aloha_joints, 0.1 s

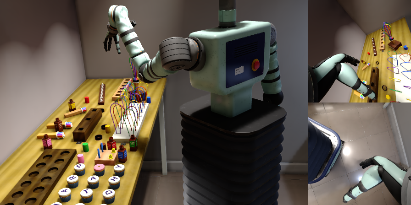R joints -11 13 0 46 34 -51 17, 56 -336 554, -67 25 -70, 64 -27 -72, 81, tips 13 -10 103, 18 89 104, 3 90 105. L joints 63 -7 22 101 54 -161 62, 538 178 1228, 0 -1 -100, -100 1 0, 81, tips 13 10 103, 18 -89 104, 3 -90 105. Torso joints 368. Base. Camera -835 1012 1588, 73 -57 -37, -63 -78 -6
[1.095, -0.118, 0.381, 1.755, 0.936, -2.804, 1.079, 1.00, 0.013, 0.010, 0.103, 0.018, -0.089, 0.104, 0.003, -0.090, 0.105, -0.201, 0.221, -0.002, 0.800, 0.598, -0.895, 0.301, 1.00, 0.013, -0.010, 0.103, 0.018, 0.089, 0.104, 0.003, 0.090, 0.105, 0.368, 0.000, 0.000, 0.000]

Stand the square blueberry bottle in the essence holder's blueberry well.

[0.979, -0.017, 0.380, 1.790, 1.008, -2.680, 0.950, 1.00, 0.013, 0.010, 0.103, 0.018, -0.089, 0.104, 0.003, -0.090, 0.105, -0.202, 0.221, -0.002, 0.802, 0.598, -0.897, 0.303, 1.00, 0.013, -0.010, 0.103, 0.018, 0.089, 0.104, 0.003, 0.090, 0.105, 0.368, 0.000, 0.000, 0.000]
